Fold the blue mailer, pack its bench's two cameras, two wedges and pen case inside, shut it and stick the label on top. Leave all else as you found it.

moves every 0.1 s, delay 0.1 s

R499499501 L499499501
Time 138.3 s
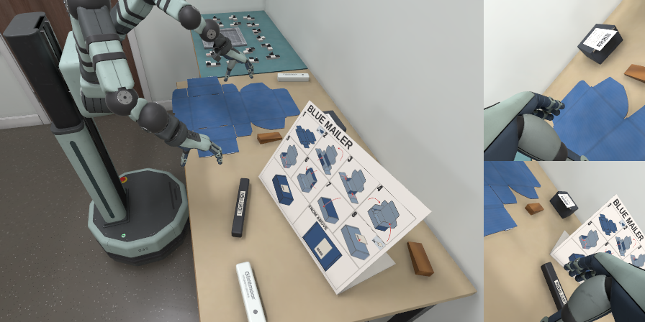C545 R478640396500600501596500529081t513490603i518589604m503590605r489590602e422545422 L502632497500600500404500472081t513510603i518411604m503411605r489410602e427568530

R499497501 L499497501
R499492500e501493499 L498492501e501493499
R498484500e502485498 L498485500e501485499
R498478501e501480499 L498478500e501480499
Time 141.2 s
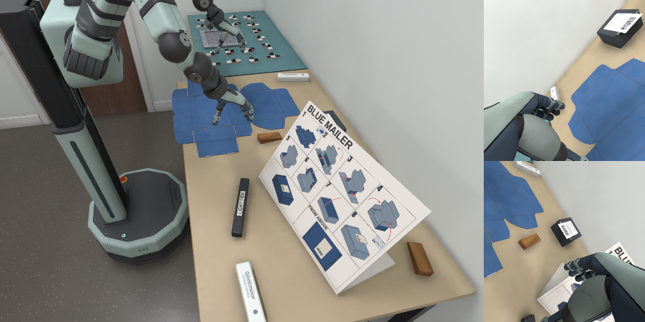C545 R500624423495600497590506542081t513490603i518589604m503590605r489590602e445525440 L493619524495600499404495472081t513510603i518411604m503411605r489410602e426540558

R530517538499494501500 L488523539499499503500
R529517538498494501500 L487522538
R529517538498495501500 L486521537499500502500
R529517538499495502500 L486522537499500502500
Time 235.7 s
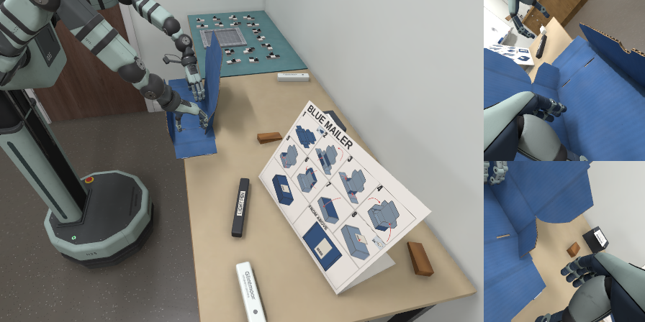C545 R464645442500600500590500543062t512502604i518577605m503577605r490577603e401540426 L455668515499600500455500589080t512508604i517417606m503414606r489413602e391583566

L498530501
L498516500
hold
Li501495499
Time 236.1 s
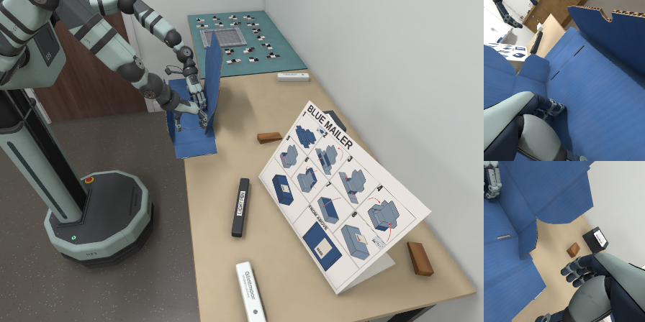C545 R463645442500600500590500543062t512502604i518577605m503577605r490577603e401540426 L455674515502600499455502589080t512508604i517417606m503414605r489413602e392588564

Lt501500500i501495498m500499501
R501502501t500501500i500499500m500499500 Li501495498
R508510506r500499500 L497509501m500498501
R517520513 Li500499500
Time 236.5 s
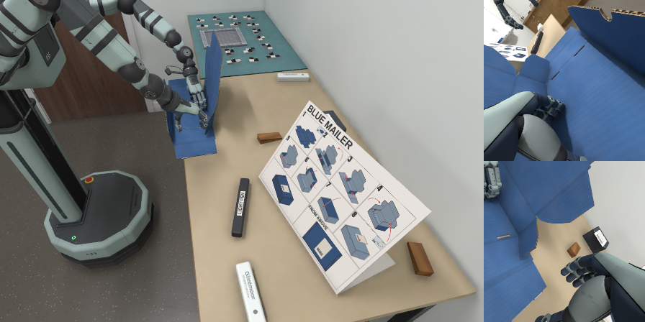C545 R464646442500600500590500543062t512502604i518576605m503576605r490577603e401541426 L455674515502600498455503589081t512508604i518412604m503414604r489413602e392588565

R522526517 L497510501i500501501
R523527517 L497511501m500497502
R520527518
R515527520500501499500 L496512502t500498500m499496502
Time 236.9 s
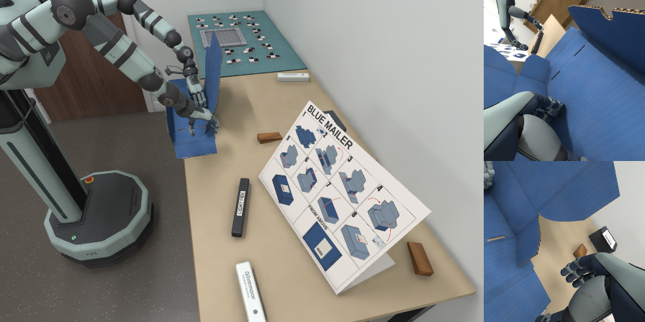C545 R473657449500600500591500542061t512503604i518576605m503576605r490576603e408552431 L456674515502600498455503589081t513509604i518413605m504415605r489413602e392588564

R507526524
R498524526 L496513501t500497500
R489514520 L496513501m498495501
R483503512 Lt500496500
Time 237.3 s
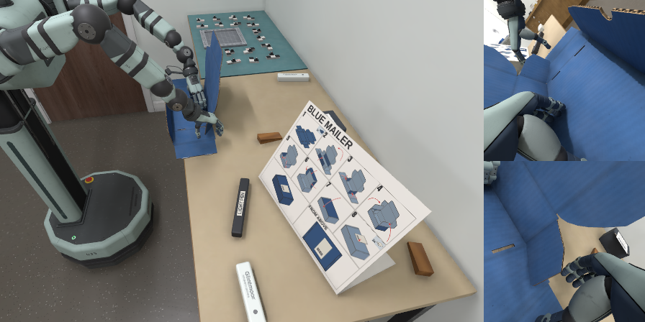C545 R475668460500600500591500542061t512503604i518576605m503576605r490576603e412563437 L456674515503600498455503589081t513509603i518413605m504415605r489413602e392588564

R481498507 Lt500495501
R481497506500499500500
R482498507500497501500 Lt500495501m498496501
R483499508500495501500 Lm497495501
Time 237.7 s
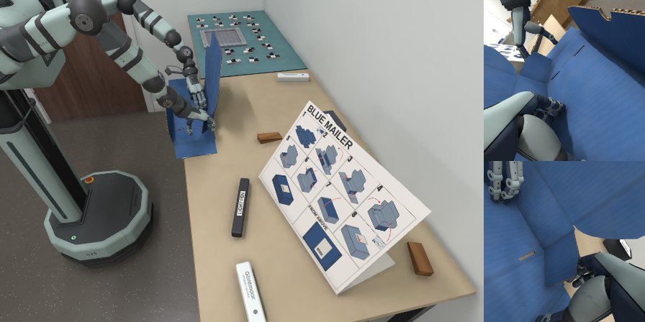C545 R466667463501600500590499543061t512503604i518576605m503576605r490576603e411559440 L456674515503600498455503589081t513508603i518413605m504414605r489413602e392588564

R487501506499490500500
R492502503498486499500
R495504501498484499500
R495505501498484499500
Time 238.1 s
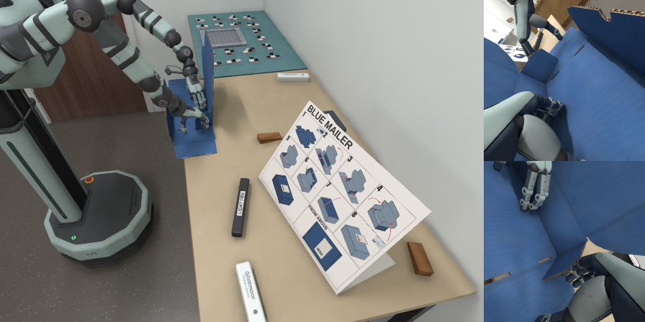C545 R461667466502600498582500557061t512503604i517576605m503576605r490576603e410558441 L455674515503600498455503589081t513508603i518413605m504414605r489413602e392588564

R495505502499484499500
R495504502498484499500
R495502505498485498500
R495501508498485497500
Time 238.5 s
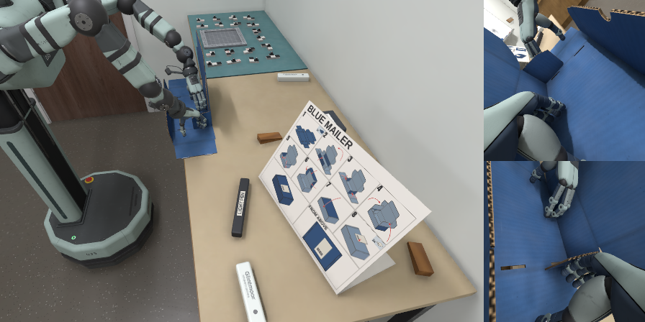C545 R459669467505600496566500575061t512503604i517576605m503576605r490576603e411560440 L455674515503600498455503589081t513508603i518413605m504414605r489413602e392588564

R497500506498490498500i501500501
hold
Lm497495501
hold
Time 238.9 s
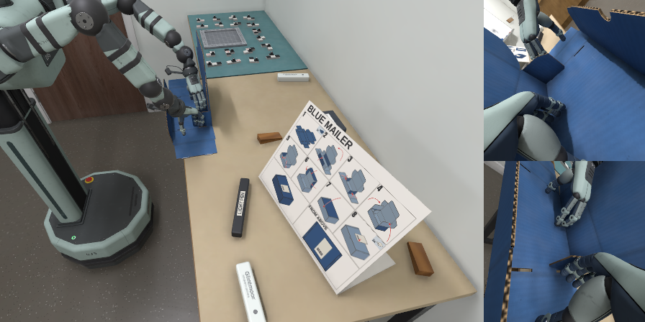C545 R457669469508600494557500582061t512503604i518576606m503576605r490576603e411560442 L455674515503600498455503589081t513508603i518413605m504414605r489413602e392588564

hold
Ri500500499
R502501500
R503502500 Lm497494501
hold
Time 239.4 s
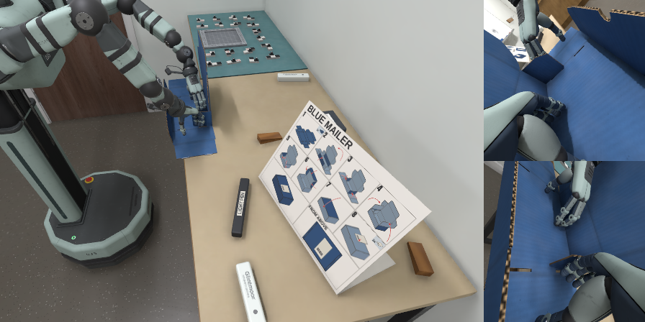C545 R458669469508600494557500582060t512503604i518575605m503576605r490576603e411560442 L455674515503600498455503589081t513508603i518413605m504414605r489413602e392588564

hold
R500500506499493498500i499500500
R500499514498486496500 Lt501495501
R503498518497483495500 Lm496494501
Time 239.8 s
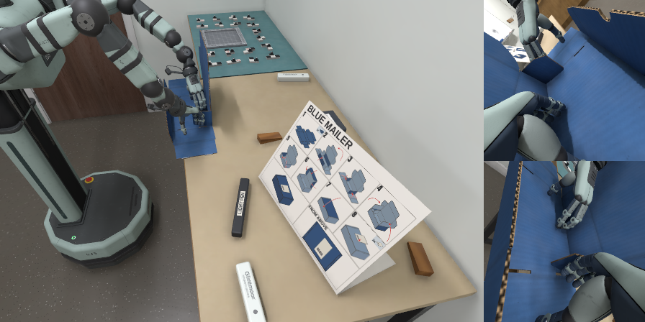C545 R458669471511599494551500586060t512503604i518575605m503575605r490576603e411561442 L455674515503600498455503589081t513508603i518413605m504414605r489413602e392588564

R507498518497483495500
R509498516498482495500
R511499513498483495500
R514501514499485496500i501500500
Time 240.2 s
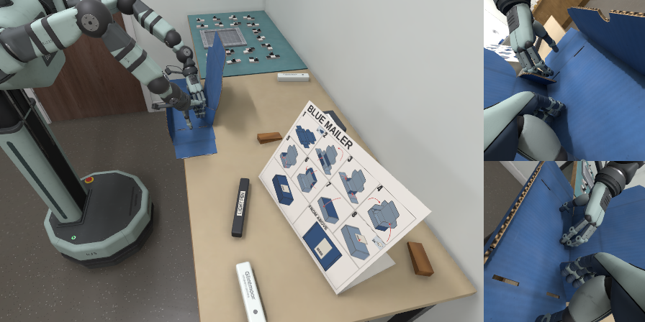C545 R461667478521598494527500596060t512503604i517575605m503575605r490576603e411563446 L455674515503600498456503590081t513508603i518413605m503413606r489413602e392588564

R515503515500488498500
R510502509500493499500r500501499 Lm497494500
R504501503
Rr499502499
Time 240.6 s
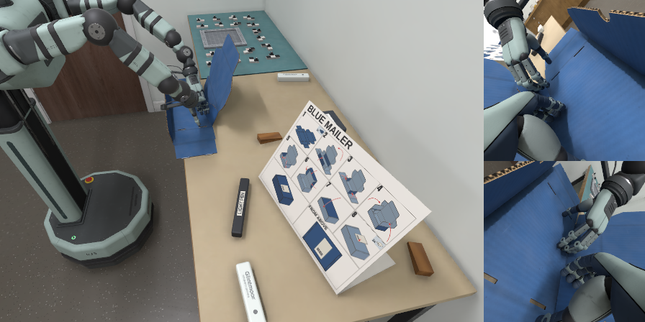C545 R466668483525597497513500599060t512503604i518575605m503575605r490575602e412569447 L455674515503600498456503590081t513508603i518413605m503413606r489413602e392588565

hold
Rr499502500
Lm497494500
hold
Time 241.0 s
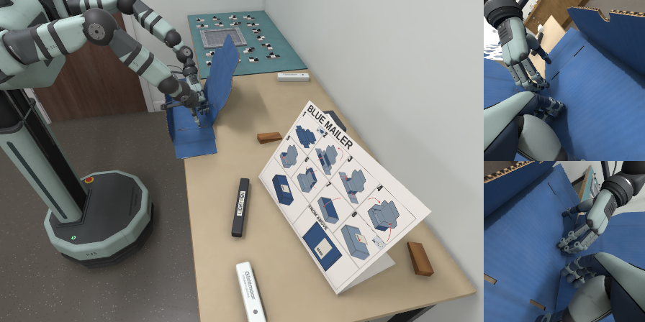C545 R466668483525597497513500599060t512503604i518575605m503575605r489576602e412569447 L455674515503600498456503590081t513508603i518413605m503413605r489413602e392588564

hold
Rr500502501
Lm497494500
hold
R501501499r500501500
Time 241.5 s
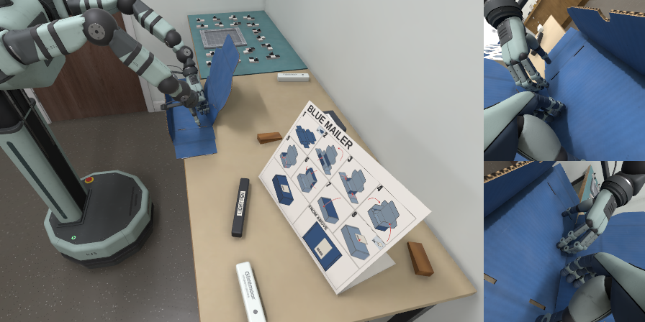C545 R466668483525597497513500599060t512503604i518575605m503575605r489577602e412569447 L455674515503600498456503590081t513508603i518413605m503413605r489413602e392588564

hold
hold
Rr500500499
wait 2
Lt502495501
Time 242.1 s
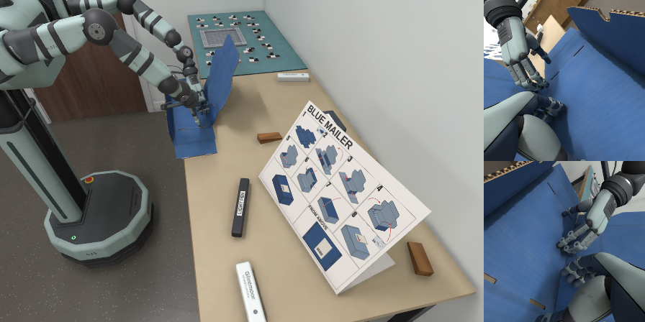C545 R466668483525597497513500599060t512503604i518575605m503575605r490577602e412569447 L455674515502600498456503590081t513508603i518413605m503413605r489413602e392588564

Rr500500501
hold
hold
Rr500499500
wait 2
R500500498500501501500r499500500
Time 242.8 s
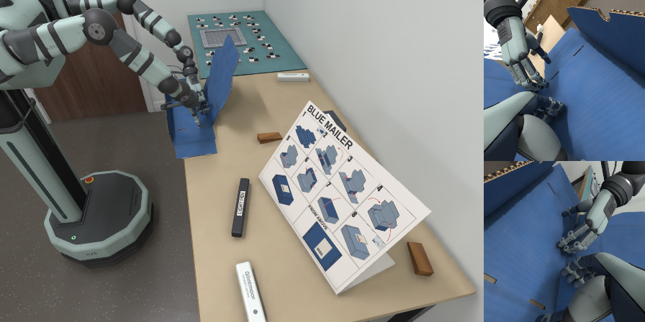C545 R466668483525597497513500599060t512503604i518575605m503575605r490576602e412569447 L455674516502600498456503590081t513507603i518413605m503413605r489413602e392588564

R495498491500508502500
R490496483501515503500
R490496481502517504500
R493498482502517505500r500501500
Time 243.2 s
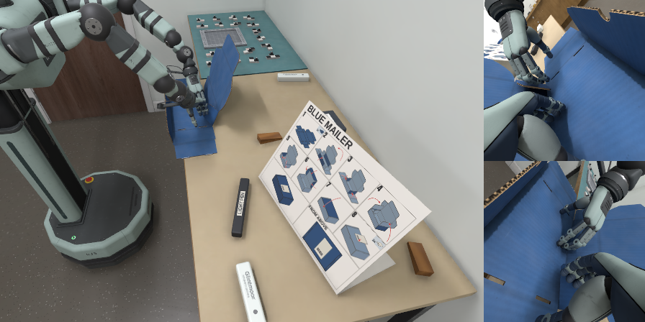C545 R463667480522597495524500597060t512503604i518575605m503575605r489576602e411565447 L455674515502600498456503590081t513508603i518413605m503413605r489413602e392588564

R496499483502517506500
R499500483502518506500
R502501484503518505500 Lm497495501
R504502485503517504500
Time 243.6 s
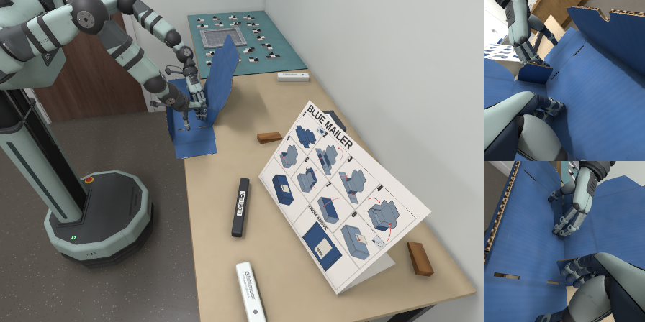C545 R460666472512599494549500587060t512503604i518575605m503575605r489576602e410560443 L455674515502600498456503590081t513507603i518413605m503413605r489413602e392588564

R505503486503517504500
R506500487504517505500t500499500i500502500m500502500r500501500
R508483491504516504500t500495500i500505500m500505500r500505500
R507465495503513503500t500492500i500509500m500508500r500508500
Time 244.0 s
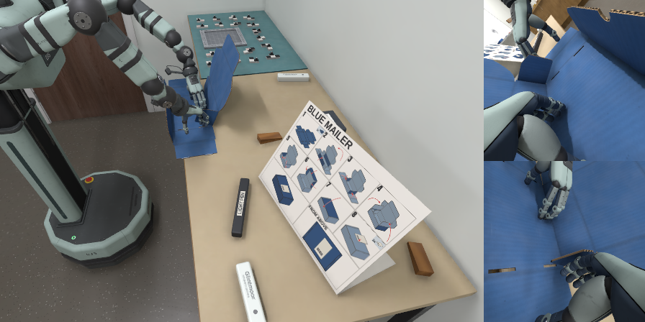C545 R462665466502600498572500569062t512502604i518576605m503576605r489577602e410557439 L455674515503600498456503590081t513508603i518413605m504413605r489413602e392588564

R503464500502501502500t500491500i500509500m500509500r501509500
R500472503500490501500m500507500
R498478504500484500500
R497481505500484500500t500499500
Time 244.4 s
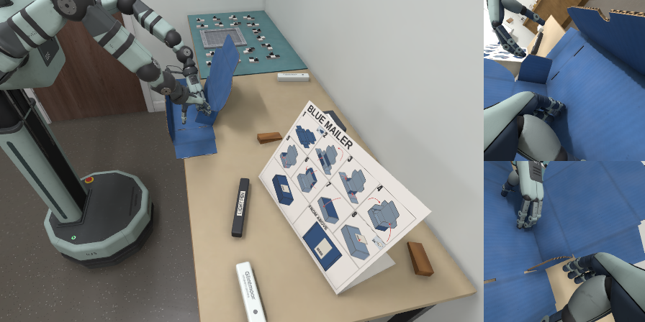C545 R463652466500600500572500569080t512493604i518586605m503585606r490586602e406549437 L455674515503600498456503590081t513507603i518413605m503413605r489413602e392588564

R499489503500490501500
R501496501
hold
hold
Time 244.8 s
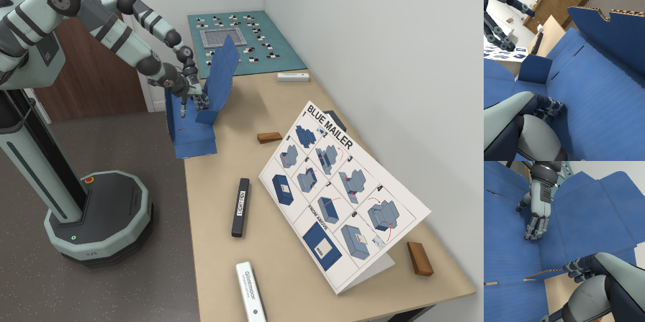C545 R462646468500600500561500579081t512492604i518586605m503587606r490587602e405547436 L455674515503600498456503590081t513507603i518413605m503413605r489413602e392588564

L497496500e500498501
L498478500
R499500499 L500462499t500501501m500499500
L498455500t499503500m502504499
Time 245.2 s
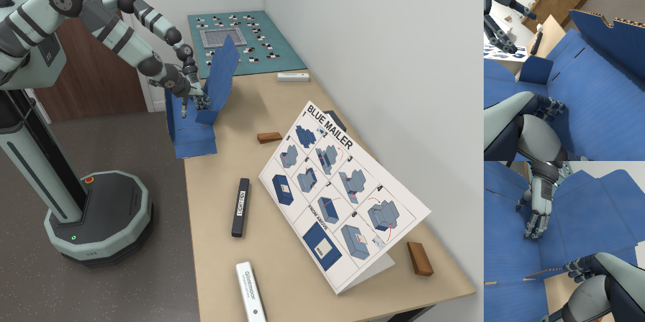C545 R463647468500600500561500579081t512492604i518586605m503587606r490587602e405546436 L455670515500600499455501589080t514503604i518413605m501409606r489413602e391586566

L497455500t499504500
R498499502500499499500 L498460502500499500500t499497500i500501500r500502500
R499501512500493500500 L496476512500493501500t499494500i500505500m501504500r500505500
R498502522500488500500 L493491522500486501500i500508500m501507500r500508500
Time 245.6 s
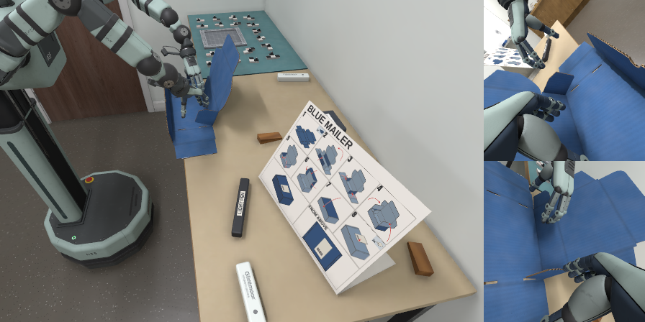C545 R462646468501600500561500580081t512492604i518586605m503587606r490587602e405546436 L455652516501600500455500589081t513506604i518414605m503413605r489413602e389573569

R497503526500486500500 L491497527500483500500t500495500i500505500m501509500r500505500
R496502527500485500500 L491496528500483500500t500496500i500505500m500505500r500505500
R495501527500485500500 L491496527500483500500i500504500m500505500r500504500e484502522
R496501525500485500500 L491496526500483500500t500495500i500503500m500501500
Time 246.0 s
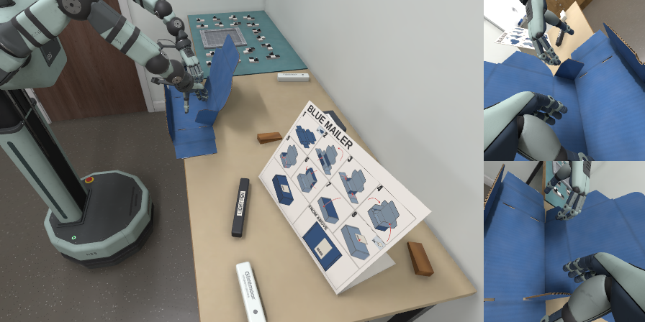C545 R462647478500600500543500590081t512492604i518586605m503587606r490587602e406550440 L452649527500600500435500576065t513499604i518421605m504421605r489420602e382570579

R497502525500485500500 L491497525500483500500t500489500i500505500m500503500
R497501525500485500500 L492497523500483500500t499500500i500501500
R497502523500486500500 L492498522500483500500t500503500
R497504521500486500500 L492498522500483500500
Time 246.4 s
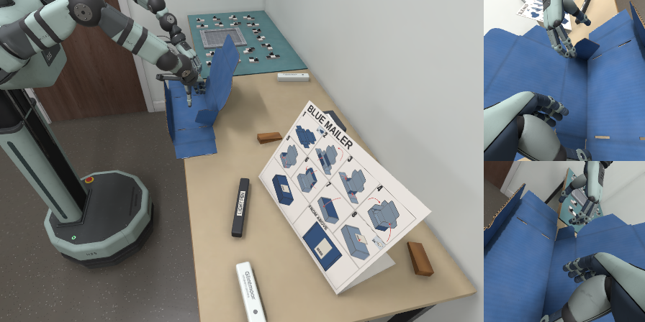C545 R461648490500600500521500598081t512492604i518586605m503587606r490587602e408556445 L449647538500600500417500556054t513491605i518426605m503423605r489424602e375570587

R497509519500488500500 L491499523501483500500i500499500
R497516517500491500500 L490500525501482500500
R498527511501495500500 L489500524500482500500
R498535504 L490500522500483500500
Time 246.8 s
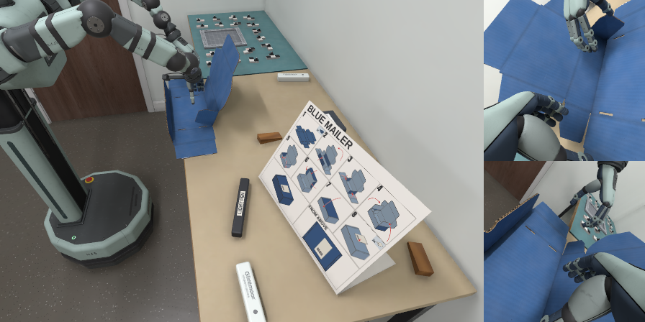C545 R460654499500600500503500600081t512492604i518586605m503587606r490587602e411568449 L445647550500600500404500529060t513497604i518425605m503424605r489424602e367569594

R498539500 L491500521500483500500
R499538499500500500500 L491500518500484500500
R499528499 L494500511501490500500
R499518499
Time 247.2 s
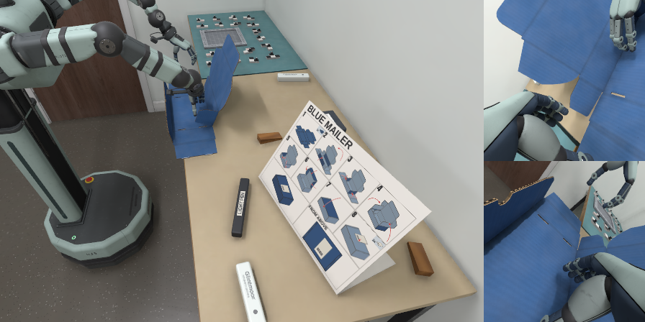C545 R460669500500600500502500600081t512492604i518586605m503587606r490587602e413579449 L441647559500600499400500507060t513497604i518425605m503424605r489424602e363569596

R499513499
R498513499
R497513498
hold
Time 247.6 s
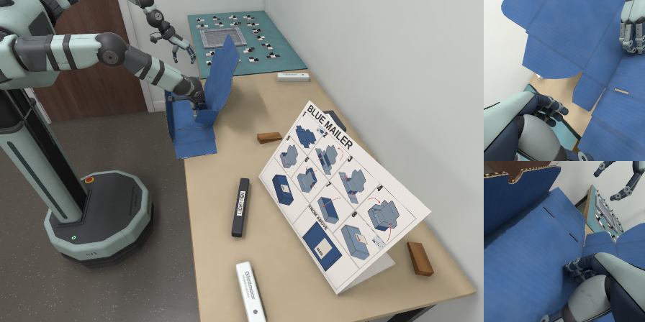C545 R460673500501600502502498600081t512492604i518586605m504585604r490587602e413585449 L441647559501600500400500504060t513497604i518425605m503424605r489424602e363569596

hold
Ri499501500m499502502
hold
Rm499503502
Rt501501500 L501500500
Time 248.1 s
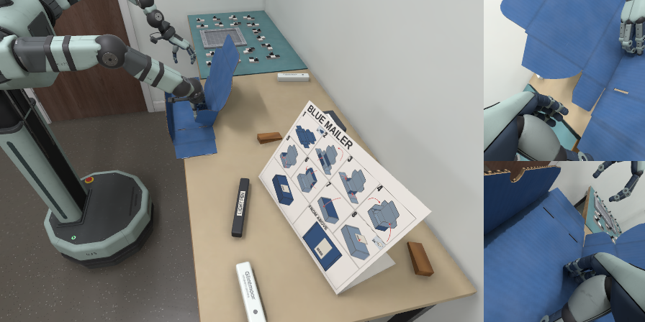C545 R460674500502600503502497600081t512492604i517586605m504585604r490587602e413586449 L441647559500600500400500504060t513497604i518425605m503424605r489424602e364569596

Rm499504503 L503501500
hold
hold
hold
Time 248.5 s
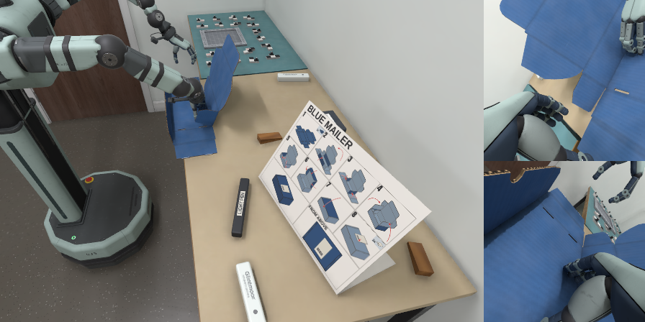C545 R460673500502600504502496600081t513492604i517586605m504585605r490587602e413586448 L441648559500600500400500504060t513497604i518425605m503424605r489424602e364569595

R497512498m498505502
L504503502
Rm497505501 L515512508499499500500e509510496
R497513499494500501500 L525522514500498500500e516516492
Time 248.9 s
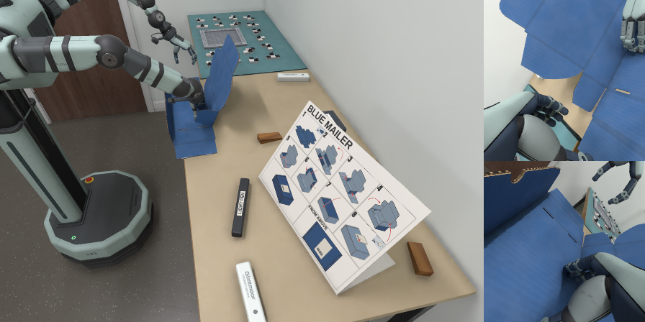C545 R460673500502600504502496600081t513492604i517586605m504586606r490587602e413586448 L443649560501600500400501504060t513497604i518425605m503424605r489424602e365570595

R498513499493500501500 L530527516500498500500e520517488
R498514499493501502500m497506501 L531527515500498500500e521517485
R497514498493501502500 L530527511500498500500e523519482
R497514498493501501500 L528526502500498500500e522520480
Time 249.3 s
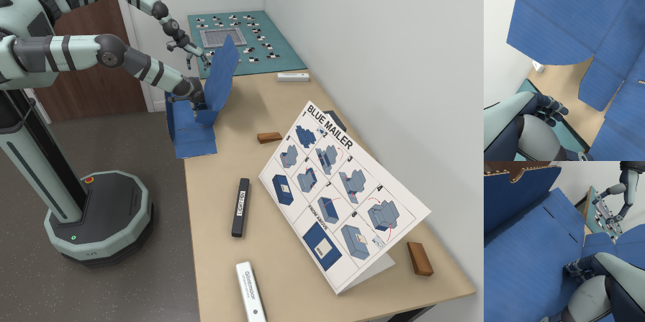C545 R460673501502600502502498600081t513492604i517586605m504585605r490587602e413586449 L455660566500600500400500501060t513497604i518425605m503424605r489424602e373577590

R497515498493501501500 L521523484
Rm496508501 L512518472
R497515497493501502500 L506510480
hold
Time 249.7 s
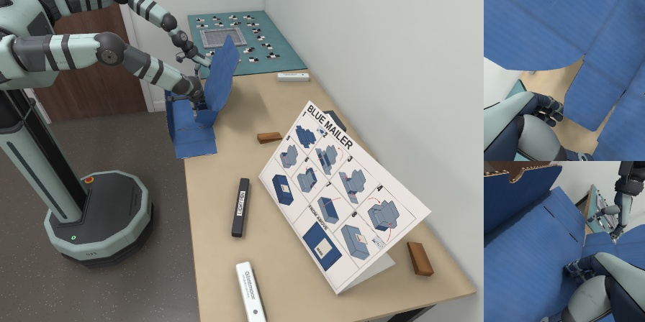C545 R460673500503600501502499600081t513492604i517586605m504585605r490587602e413585450 L463669559500600500400500500060t513497604i518425605m503424605r489424602e382584581

Rm495508501
hold
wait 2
Rm495509501
L502501501
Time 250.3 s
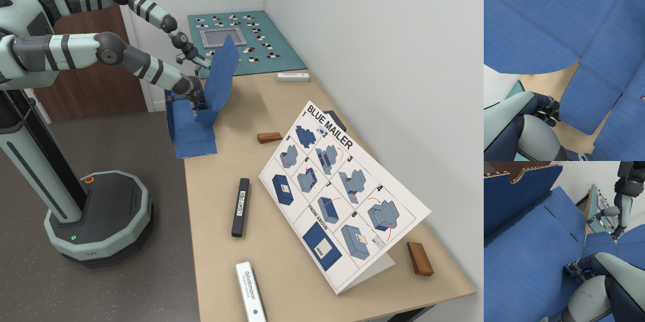C545 R460673500503600500502500600081t513492604i517586605m504586605r490587602e413585450 L463669559500600500400500499060t513497604i518425605m503424605r489424602e382584580

hold
L501502501
Rm494509500
hold
Rm494510500 L494501499
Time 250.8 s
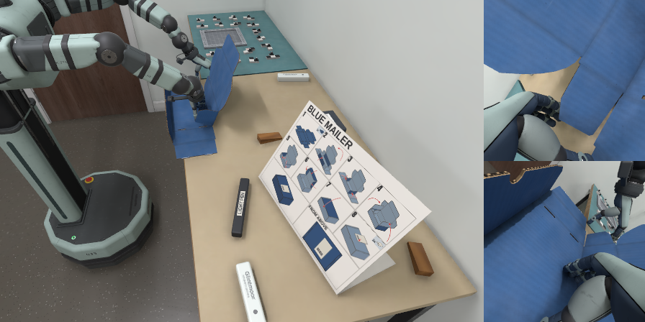C545 R460673500503600500502500600081t513492604i517586605m504586605r490587602e413585450 L463669559500600500400500499060t513497604i518425605m503424605r489424602e383585580

L485501495
L480500493
L478499493
L479497492
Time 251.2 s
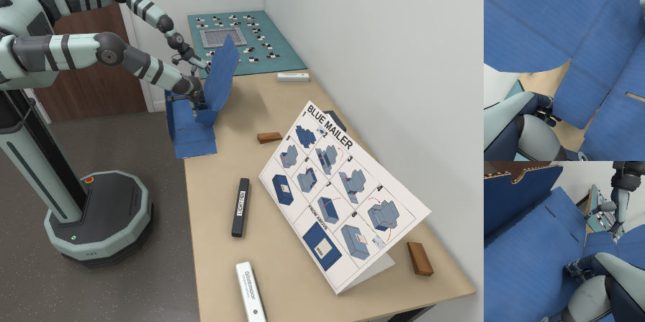C545 R460673500503600500501500600081t513492604i517586605m503586605r490587602e413585450 L456669556500600500400500499060t513497604i518424605m503424605r489424602e379582585

Rm494510501 L480496489
L483495486500501500500
L486493483500503500500
L490496485501508501500e496498503
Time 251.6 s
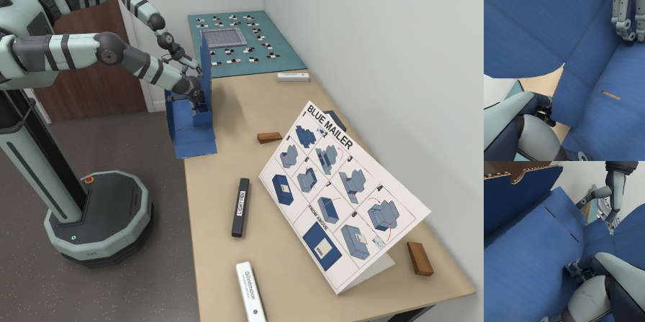C545 R460673500503600500501500600081t513492604i517586605m503586605r490587602e413585450 L449666552501600500400501500060t513497604i517424605m503424605r489424602e376580587

L494500491502513500500
R498515499m494511500 L495503495502516500500
L496503496502516500500i501501500
L496504496502516500500
